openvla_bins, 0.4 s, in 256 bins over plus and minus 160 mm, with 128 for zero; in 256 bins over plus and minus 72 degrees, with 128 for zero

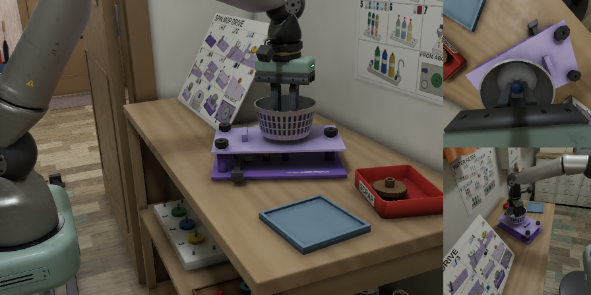R 131 -66 1008, 5 93 35, -89 -12 43, 22. Base. Camera 1214, -5 -93 -35

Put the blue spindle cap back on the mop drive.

128 123 126 128 127 128 98 128 128 128
